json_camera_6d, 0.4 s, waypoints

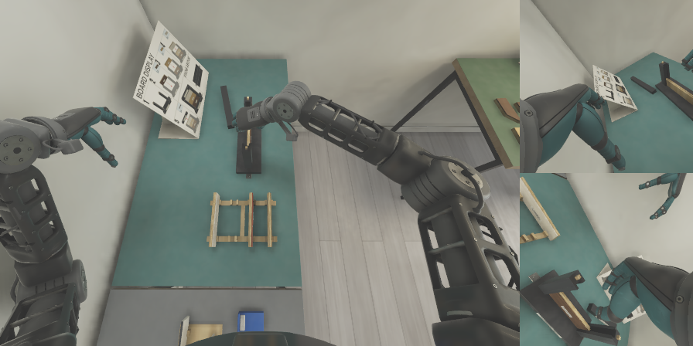R -33 -156 652, -4 -8 100, -99 13 -3, 35, tips 15 22 124, 21 72 126, 4 71 125, -13 72 121. L -359 -80 484, 5 31 95, 10 94 -32, 96, tips 15 12 123, 21 -106 124, 4 -106 125, -13 -107 122. Base. Camera 790, 0 -37 -93
{"right": {"position": [-0.033, -0.156, 0.652], "rotation": [0.132, 0.987, 0.088, -0.990, 0.135, -0.027], "gripper": 0.035, "thumb": [0.015, 0.022, 0.124], "index": [0.021, 0.072, 0.126], "middle": [0.004, 0.071, 0.125], "ring": [-0.013, 0.072, 0.121]}, "left": {"position": [-0.359, -0.080, 0.484], "rotation": [0.994, -0.107, -0.018, 0.096, 0.943, -0.318], "gripper": 0.096, "thumb": [0.015, 0.012, 0.123], "index": [0.021, -0.106, 0.124], "middle": [0.004, -0.106, 0.125], "ring": [-0.013, -0.107, 0.122]}, "base": [0.000, 0.000, 0.000]}

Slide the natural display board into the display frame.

{"right": {"position": [0.007, 0.000, 0.611], "rotation": [0.097, 0.980, 0.172, -0.994, 0.104, -0.034], "gripper": 0.035, "thumb": [0.015, 0.022, 0.124], "index": [0.021, 0.072, 0.126], "middle": [0.004, 0.071, 0.125], "ring": [-0.012, 0.072, 0.121]}, "left": {"position": [-0.359, -0.080, 0.484], "rotation": [0.994, -0.107, -0.016, 0.096, 0.943, -0.318], "gripper": 0.096, "thumb": [0.015, 0.012, 0.123], "index": [0.021, -0.106, 0.124], "middle": [0.004, -0.106, 0.125], "ring": [-0.013, -0.107, 0.122]}, "base": [0.000, 0.000, 0.000]}
